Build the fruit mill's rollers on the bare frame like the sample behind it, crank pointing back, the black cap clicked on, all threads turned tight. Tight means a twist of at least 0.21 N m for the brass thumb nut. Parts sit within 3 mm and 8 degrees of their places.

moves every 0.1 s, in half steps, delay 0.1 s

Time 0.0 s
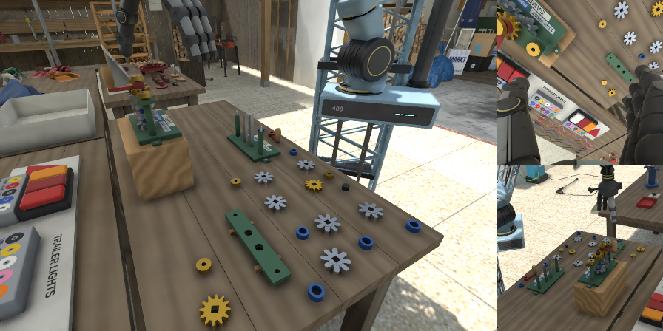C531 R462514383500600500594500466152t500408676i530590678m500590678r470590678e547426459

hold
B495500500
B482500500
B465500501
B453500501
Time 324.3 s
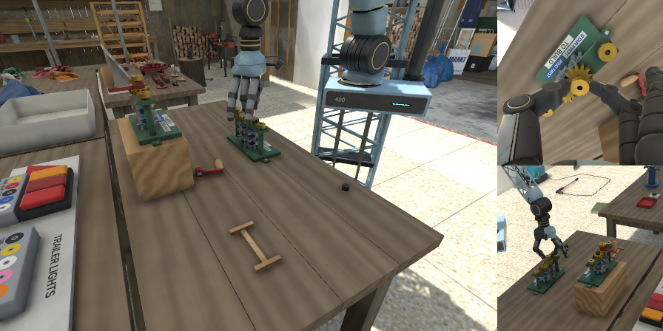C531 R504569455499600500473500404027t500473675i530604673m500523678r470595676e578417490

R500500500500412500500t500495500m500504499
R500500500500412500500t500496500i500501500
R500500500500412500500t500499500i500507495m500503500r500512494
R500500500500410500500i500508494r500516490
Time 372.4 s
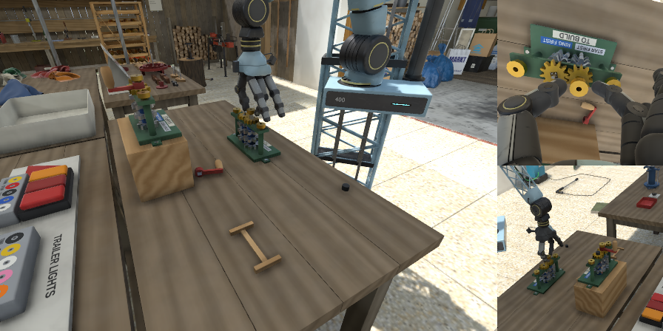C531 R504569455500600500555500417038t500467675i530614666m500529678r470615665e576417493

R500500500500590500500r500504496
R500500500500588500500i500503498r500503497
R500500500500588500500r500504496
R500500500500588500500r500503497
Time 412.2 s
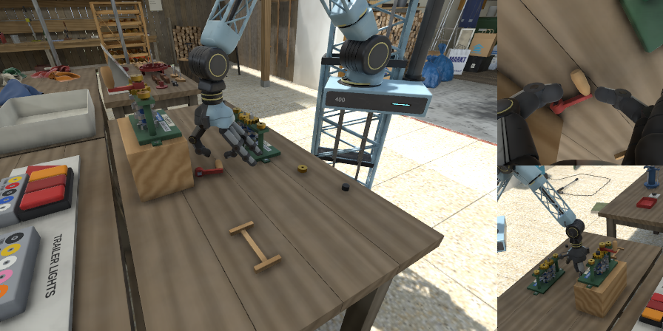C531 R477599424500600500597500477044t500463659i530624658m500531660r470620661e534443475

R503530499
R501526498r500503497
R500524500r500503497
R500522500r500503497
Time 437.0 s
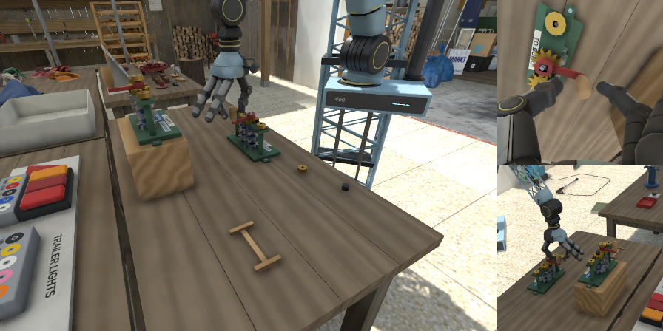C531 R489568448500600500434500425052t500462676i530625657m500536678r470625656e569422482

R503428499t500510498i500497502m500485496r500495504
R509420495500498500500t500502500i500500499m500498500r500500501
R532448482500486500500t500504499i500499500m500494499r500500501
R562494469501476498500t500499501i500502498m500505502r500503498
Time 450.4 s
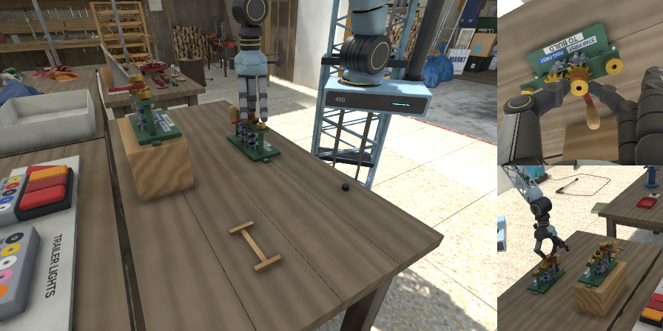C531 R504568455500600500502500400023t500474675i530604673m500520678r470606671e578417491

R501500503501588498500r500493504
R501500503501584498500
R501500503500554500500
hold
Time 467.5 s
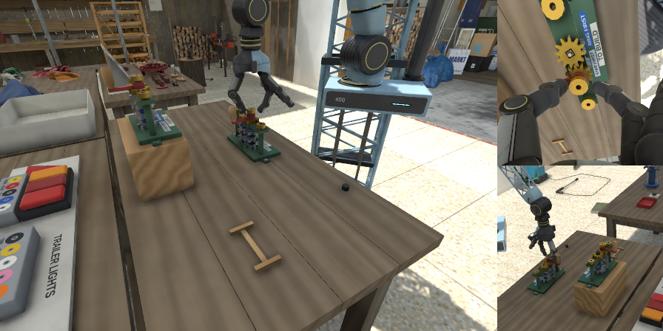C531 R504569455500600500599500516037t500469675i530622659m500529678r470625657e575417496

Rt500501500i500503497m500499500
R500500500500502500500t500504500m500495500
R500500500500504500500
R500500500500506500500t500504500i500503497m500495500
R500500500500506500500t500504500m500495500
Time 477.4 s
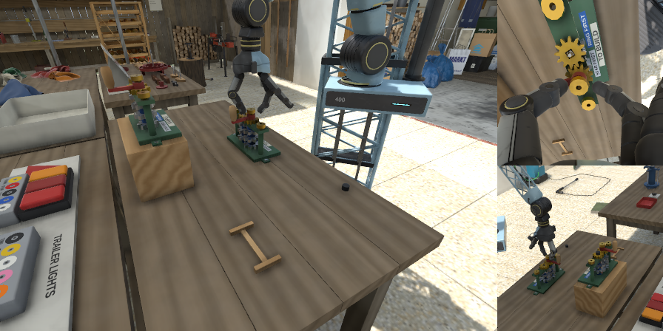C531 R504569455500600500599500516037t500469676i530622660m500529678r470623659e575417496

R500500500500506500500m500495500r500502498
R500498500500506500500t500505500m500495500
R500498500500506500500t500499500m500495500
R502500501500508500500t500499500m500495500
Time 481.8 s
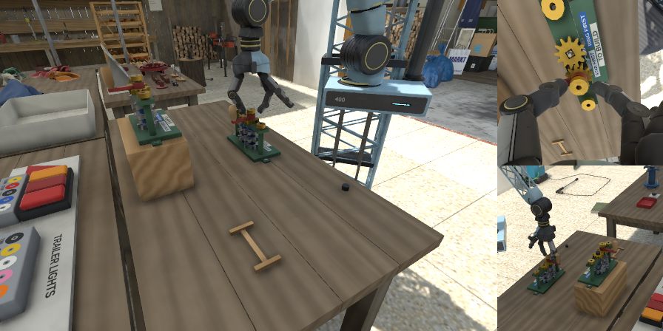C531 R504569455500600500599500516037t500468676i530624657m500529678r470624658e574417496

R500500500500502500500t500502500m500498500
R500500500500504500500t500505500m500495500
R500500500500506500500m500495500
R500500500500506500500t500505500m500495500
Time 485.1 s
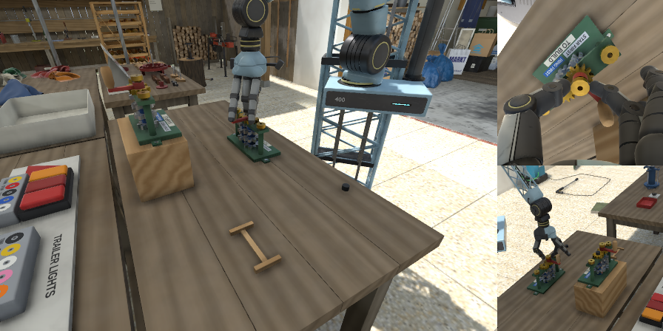C531 R504569455500600500481500402028t500473676i530597675m500524678r470607671e578417489

R500500500500410500500i500516491m500506500r500508494
R500498500500412500500i500516490m500504500r500510493
R500498500500412500500t500499500i500515490m500501500r500512491
R500500500500412500500i500512491r500509492
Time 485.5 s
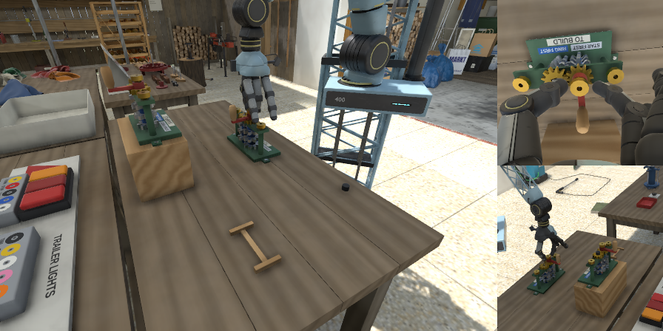C531 R504569455500600500543500410038t500469676i530612666m500530678r470616664e577417492

R500500500500412500500i500509493r500506495
R501500498500412500500i500506495r500505496
R502500501500412500500
R502500501500412500500r500502498
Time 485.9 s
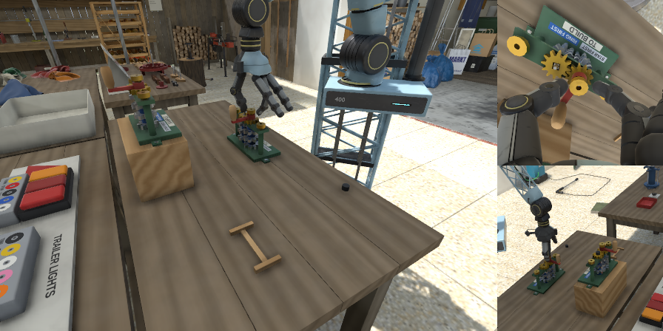C531 R504569455500600500589500453037t500469676i530624658m500530678r470623658e576417494

R500500500500412500500
R500500500500416500500
R500500500500446500500
hold
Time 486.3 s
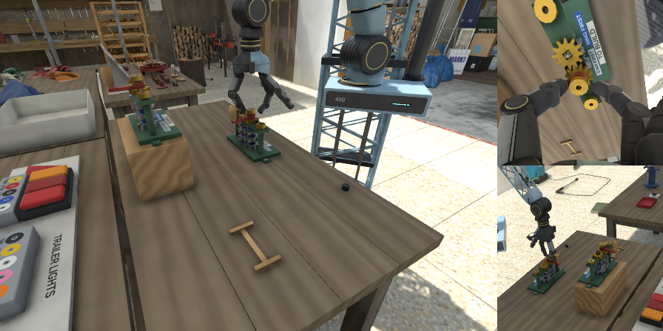C531 R504569455500600500599500512037t500469676i530624657m500530678r470624657e575417496

R500500500500498500500
R500500500
Rt500502500m500498500
R500500500500502500500t500505500m500495500
R500500500500504500500t500505500m500495500
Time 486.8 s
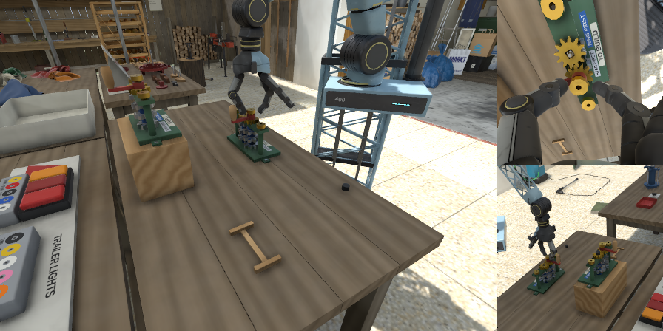C531 R504569455500600500599500516037t500469676i530624657m500529678r470624657e574417496

R500500500500506500500t500505500m500495500
R500500500500506500500t500500499m500495500
R502500501500506500500t500499500m500495500
R502500501500508500500m500498500
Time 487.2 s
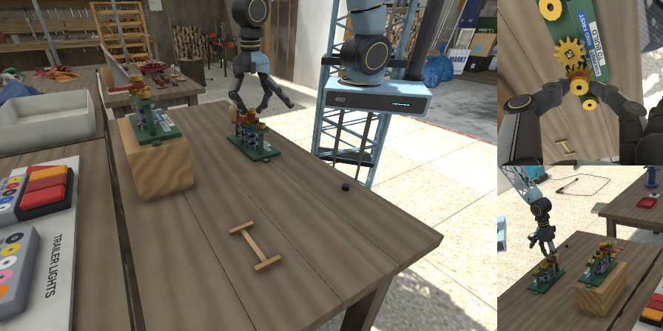C531 R504569455500600500599500512028t500472676i530624657m500523678r470624657e574417496

R500500500500524500500t500507498i500498502m500493497r500498501
R500500500500546500500t500513496i500493506m500486494r500493505
R500500500500568500500t500516495m500481492r500492506
R500498500500582500500i500492506r500492506
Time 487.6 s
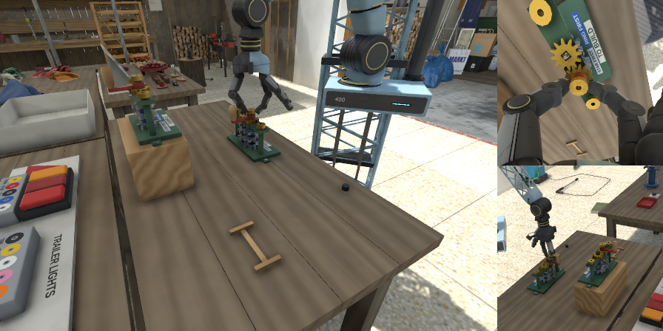C531 R504569455500600500600500495025t500473676i530622659m500521678r470621660e575417495

R500498500500588500500i500492506r500492506
R500498500500590500500i500492506m500481493r500492505
R499498502500590500500i500492505r500492505
R501498503500588500500i500492505r500492505
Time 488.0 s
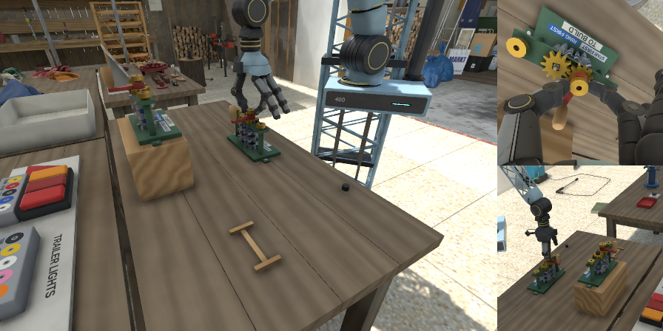C531 R504569455500600500579500438024t500474676i530612667m500521678r470611667e576417493

R501498503500588500500i500492505r500493504
R502498501500588500500i500492505r500493504
R502498501501590498500i500493504m500480492r500493504
R501498503501590498500
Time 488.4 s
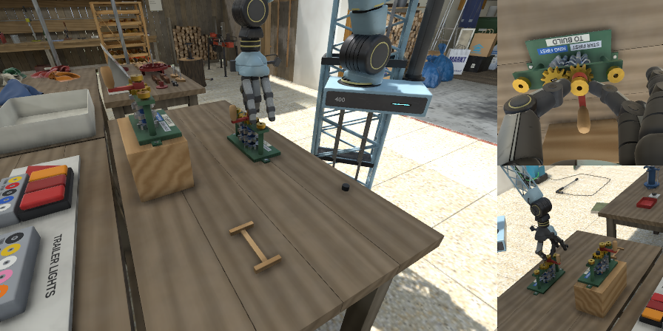C531 R504569455500600500527500404024t500474676i530603673m500521678r470602672e577417491

R501498503500590500500r500494503
R502498501500588500500
R502498501500582500500
R502498501500554500500
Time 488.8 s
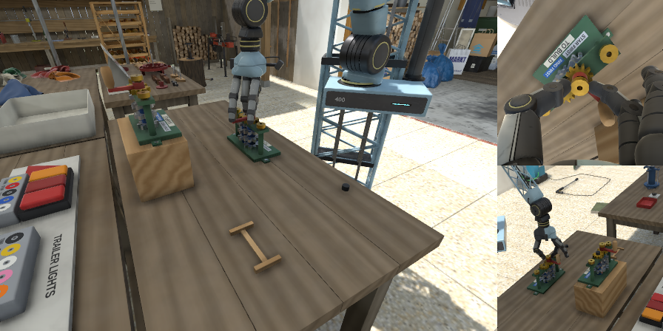C531 R504569455500600499463499407024t500475676i530599675m500522678r470596676e578417489

hold
hold
hold
Rt500506498m500489496
R502498501503490499500t500501500m500499500
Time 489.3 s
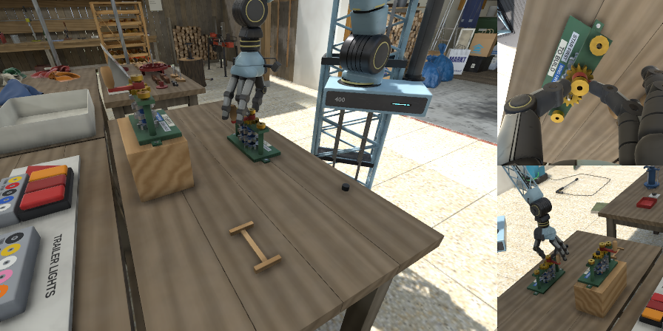C531 R503569455500600499442499419024t500475676i530599675m500522678r470595676e578417488

R502498501503468499500t500499500m500501500
R502500501500444500500
R502500501498426499500t500499500
R500500500500416500500t500498500m500501500
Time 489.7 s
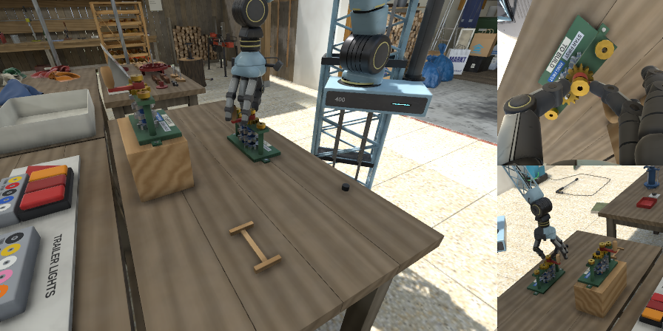C531 R504569455500600500460500408027t500474676i530599675m500524678r470595676e578417488

R500500500500412500500t500495500i500502499m500505500r500502499
R500500500500412500500t500496500i500514492m500506500r500515492
R500500500500412500500i500516490m500504500r500520489
R501500498500412500500i500513491r500520488
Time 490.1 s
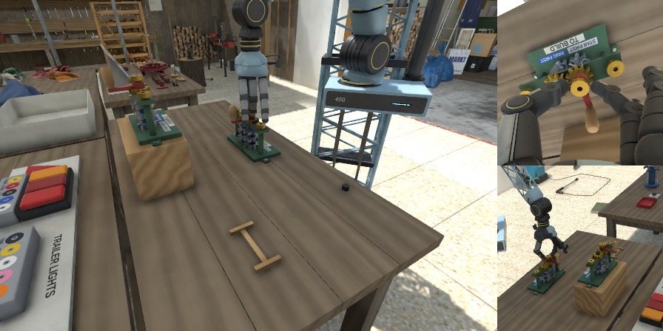C531 R504569455500600500521500402034t500470676i530603673m500528678r470599674e577417491

R502500501500412500500i500510492r500515489
R502498501500410500500i500511491r500510492
R500500500500410500500
R500500500500412500500r500504497
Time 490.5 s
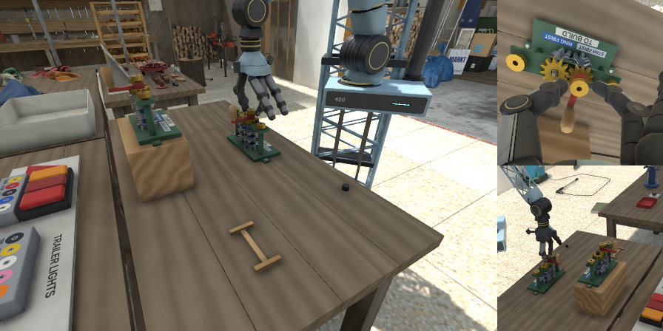C531 R504569455500600500575500434037t500469676i530619662m500529678r470621660e576417493

R500500500500412500500i500502498
R500500500500412500500
R501500498500418500500i500501499
R500500500500448500500
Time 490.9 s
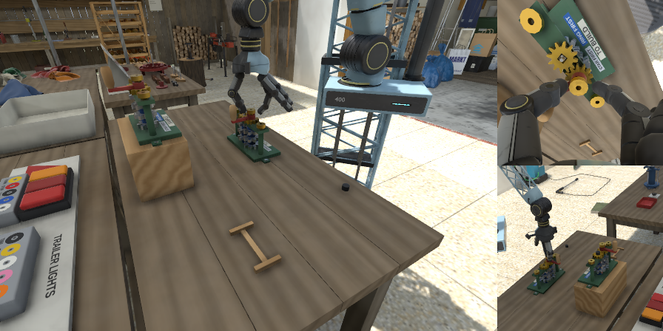C531 R504569455500600500600500492037t500469676i530624658m500529678r470625657e575417495

R500500500500480500500
hold
hold
R500498500500502500500t500502500m500497500
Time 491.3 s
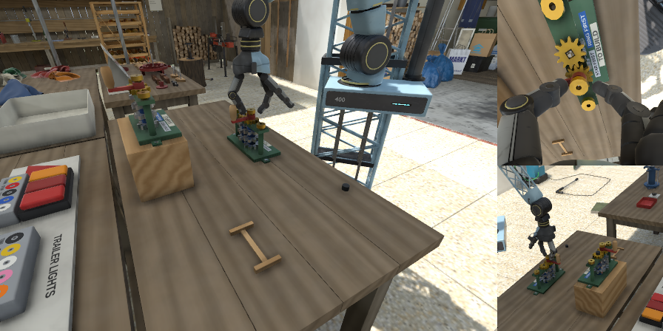C531 R504569455500600500599500516037t500469676i530624657m500529678r470625657e574417496

R500498500500504500500t500505500m500494500
R501500498500506500500
R500500500500506500500t500505500m500494500
R502500501500504500500t500499500m500494500
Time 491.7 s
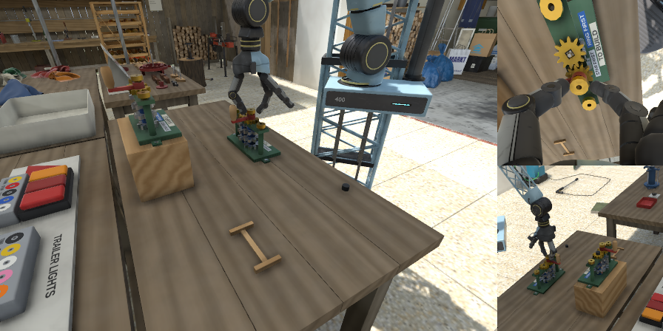C531 R504569455500600500599500513029t500472676i530624657m500525678r470625657e574417496

R502500501500508500500t500499500m500498500
R502500501500526500500t500506498i500498502m500492497r500499501
R500500500500548500500t500513496i500494505m500486494r500495504
R500500500500568500500t500517495i500493506m500481492r500491507
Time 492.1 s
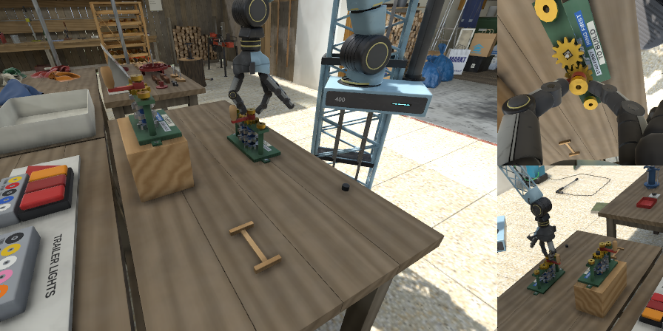C531 R504569455500600500600500504027t500471676i530624657m500521678r470625657e575417495

R499500502500582500500i500492506
R501500503500588500500i500492506m500482493r500492506
R501500503500590500500i500492506r500492505
R501500503500590500500i500492505r500492505
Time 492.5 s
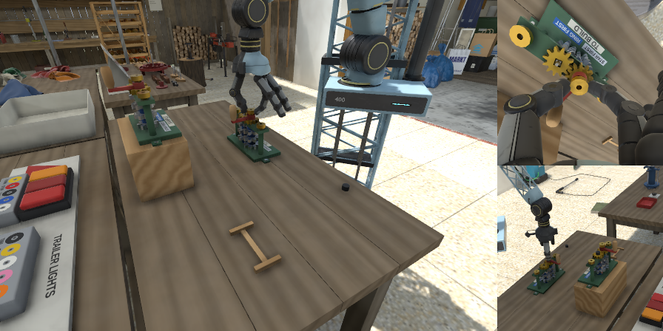C531 R504569455500600500588500452023t500474676i530615665m500520678r470615664e575417493

R501500503500590500500i500492505r500492505
R504498502500588500500t500514495i500492505m500481493r500492505
R504498502500588500500i500492505r500492505
R504500502500590500500i500492504r500491504
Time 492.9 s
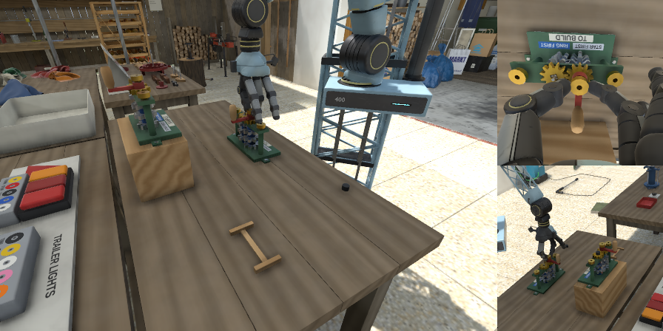C531 R504569455500600500542500409023t500474676i530605671m500521678r470605671e576417491

R502500501500590500500
R501500503501590498500i500496502r500495502
R501498503501590498500i500497501
R502498501500584500500
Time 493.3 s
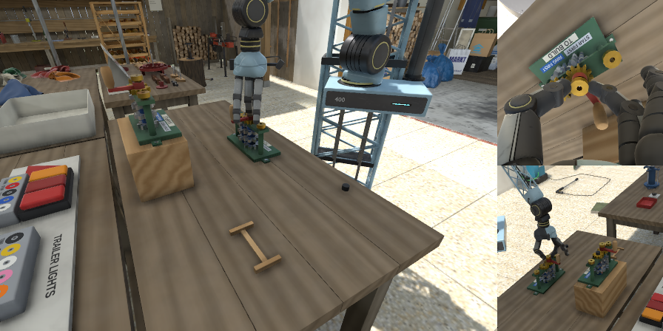C531 R504569455500600500479500402023t500475675i530597675m500521678r470596675e577417489

R502500501500554500500
hold
hold
hold
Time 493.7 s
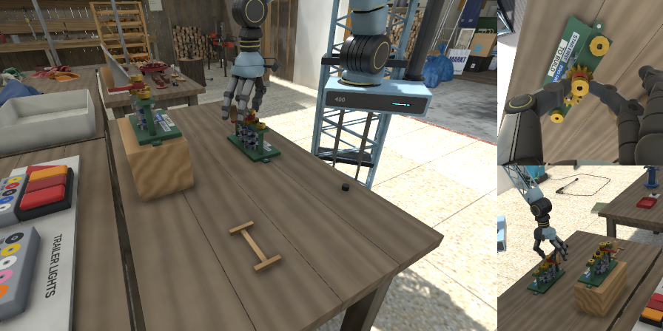C531 R504569455500600500442500418023t500475675i530595676m500521678r470595676e578417487

Rt500506498m500489496
R502498501500492500500t500499500m500499500
R502498501500470500500m500501500
R502500501500446500500
R500500500502426501500t500499500
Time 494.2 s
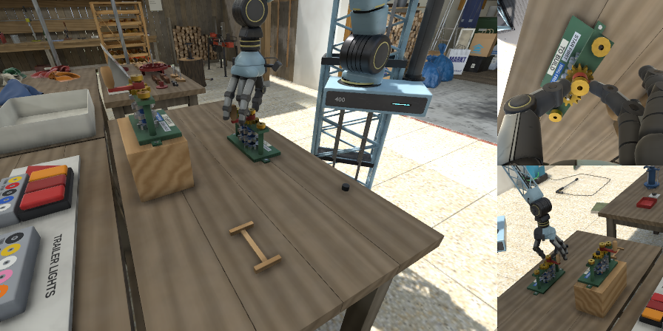C531 R504569455500600499450499414026t500474676i530595676m500523678r470595676e578417488

R500500500502416501500m500500499
R500500500500412500500t500495500i500502499m500504499r500502499
R500500500500412500500t500494500i500514492m500506500r500514493
R500500500500412500500t500495500i500520489m500505500r500520489
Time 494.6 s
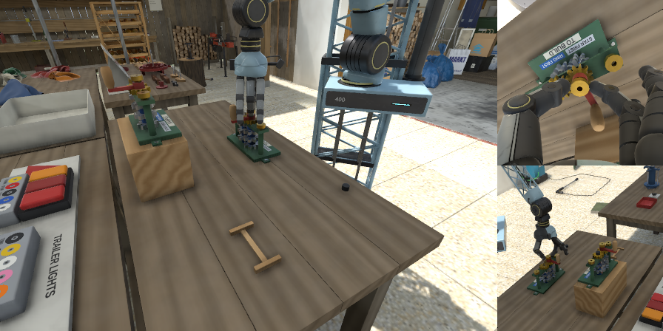C531 R504569455500600500505500400029t500472676i530595676m500525678r470595676e577417490

R501500498500412500500t500499500i500518489m500502500r500516490
R500500500500410500500i500513491r500515489
R500500500500410500500i500511492r500511491
R500500500500412500500i500508494r500508494
